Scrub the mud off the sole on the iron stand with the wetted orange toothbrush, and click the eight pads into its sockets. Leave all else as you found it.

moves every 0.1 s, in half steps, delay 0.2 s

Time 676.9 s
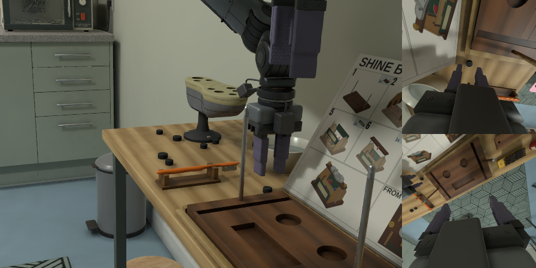C516 R529521398500600500508500400094e444476367 L536581467500600500408500460032e480475512

hold
hold
L500508500
L500518500
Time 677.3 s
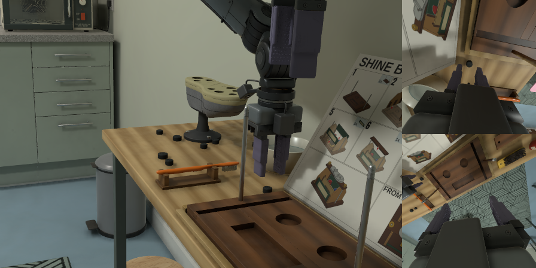C516 R529521399500600500508500400094e444476367 L536581467500600500408500460032e480475512

L498526499
L498528499
L500526500
L503520499
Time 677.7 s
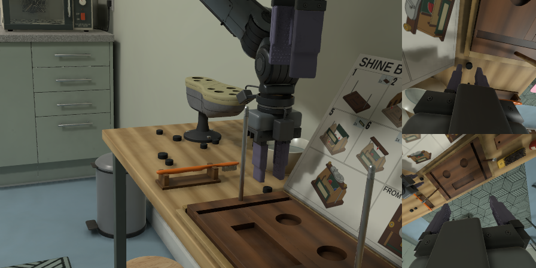C516 R529521399500600500508500400094e444476367 L536586467500600500408500460032e482475509

L500512500
hold
hold
L501498498500500500467
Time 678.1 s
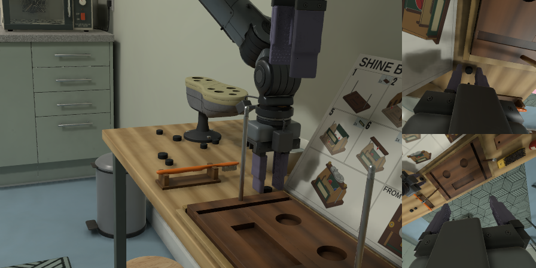C516 R529521398500600500509500400094e444476367 L536589467500600500408500460032e484474507

hold
L500500500
hold
hold
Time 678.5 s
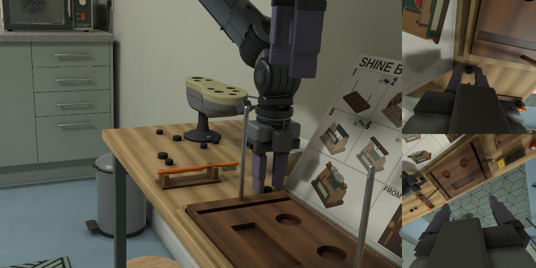C516 R529521399500600500508500400094e444476367 L536589467500600500408500460032e484474507

hold
hold
hold
L498486499
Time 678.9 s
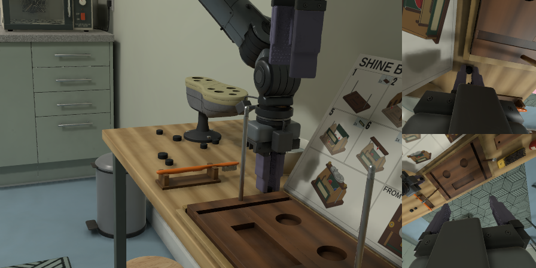C516 R529521399500600500508500400094e444476367 L536589467500600500408500460016e484474507

L498468499
L499446502
L502426501
L502408501
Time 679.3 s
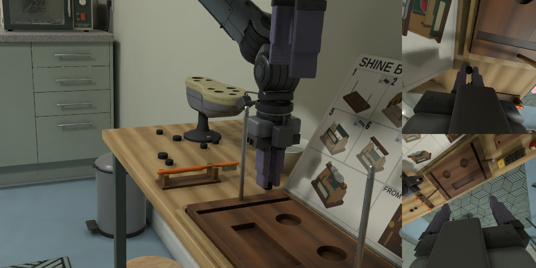C516 R529521399500600500508500400094e444476367 L536584467500600500408500460016e480475511

L500398500e469504516
L500398500
L501404506
L496422518
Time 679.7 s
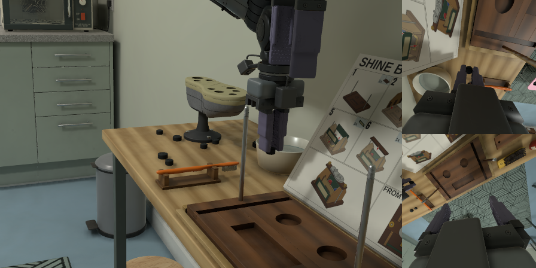C516 R529521399500600500508500400094e444476367 L536563467500600500408500460016e473476515

L490444536
L481470561e446510476
L473490582e432508488
L467500595e431504497
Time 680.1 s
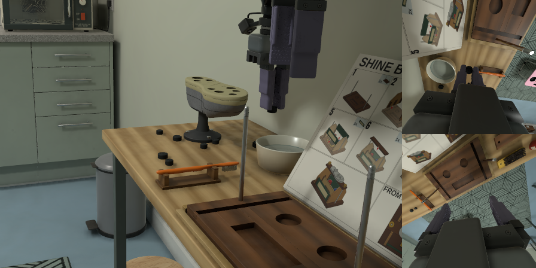C516 R529521398500600500508500400094e444476367 L535548473501600500408500460016e463479509

L469500600e438500502
L469500603e447498502
L469500600e456498499
L471500593e465498495
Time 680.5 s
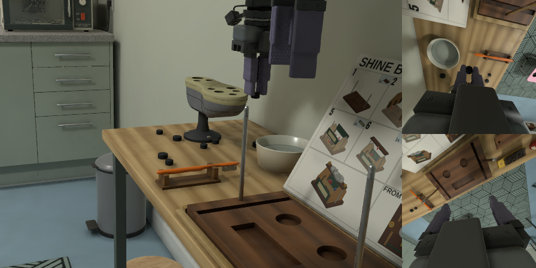C516 R529521399500600500508500400094e444476367 L527547497500600500408500460016e449479508

L475500579e474498493
L481502557e485498498
L487504539e490498501
L494504522e491498504
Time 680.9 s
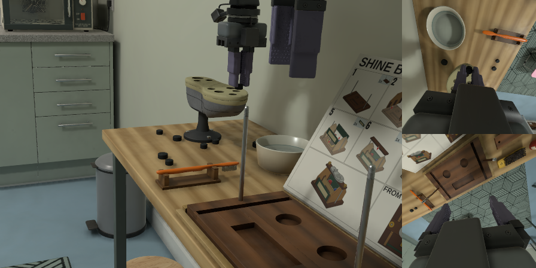C516 R529521399500600500508500400094e444476367 L521547513500600500408500460016e443478507

L497506508e492498505
hold
L500502500
hold
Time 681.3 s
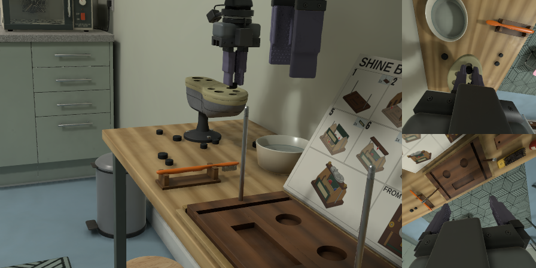C516 R529521399500600500508500400094e444476367 L520548517500600500408500460016e442478507

hold
hold
hold
hold
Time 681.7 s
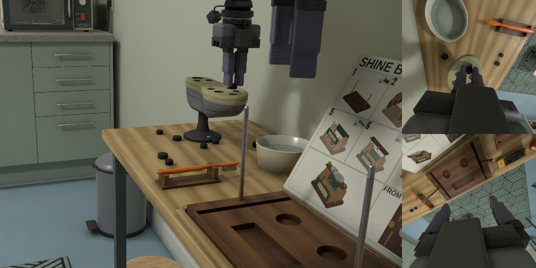C516 R529521399500600500508500400094e444476367 L520549517500600500408500460016e441478508

L500506500
L498514499
L497516501
L500514500
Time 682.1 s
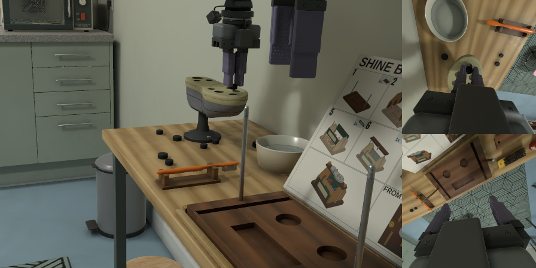C516 R529521398500600500508500400094e444476367 L520550517500600500408500460016e441478510

L500512500
L500510500
L498508499
hold
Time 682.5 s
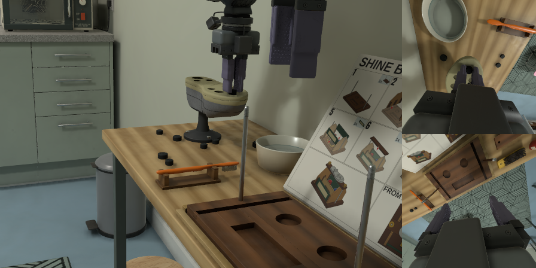C516 R529521399500600500508500400094e444476367 L520552517500600500408500460016e440477514

hold
L498508499
L498514499
L498518499
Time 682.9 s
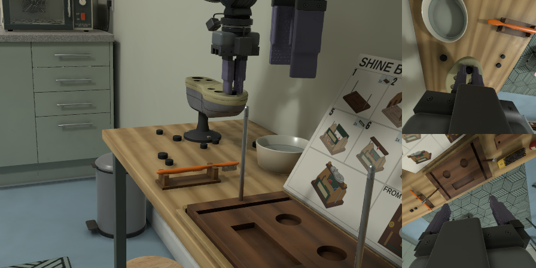C516 R529521399500600500508500400094e444476367 L520553517500600500408500460016e440477514

L498522499
hold
hold
L498512499
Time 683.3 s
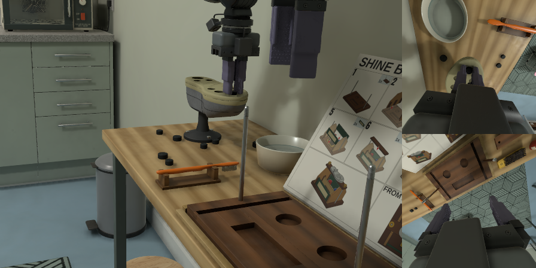C516 R529521399500600500508500400094e444476367 L520553517500600500408500460016e440477515

L498504499500498500510
L498502499500500500506
hold
L498502499500500500500
